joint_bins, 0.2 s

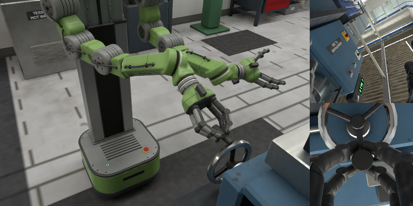R joints -22 30 44 38 143 60 104, 804 27 967, 89 6 -45, 0 99 13, 0, tips 18 -10 147, 18 7 145, -18 9 146, -18 -10 147. L joints 3 2 70 25 69 97 110, 585 473 945, 12 99 -12, -83 17 53, 126, tips 18 74 147, 18 -74 147, -18 -74 147, -18 74 147. Torso joints 567. Camera 1173 -374 1437, -71 39 -58, 48 88 0

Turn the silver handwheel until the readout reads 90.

128 130 126 126 128 127 129 0 128 128 128 128 131 129 128 130 129 128 128 128 128 128 128 128 128 128 128 255 128 128 128 128 128 128 128 128 128 128 128 128 128
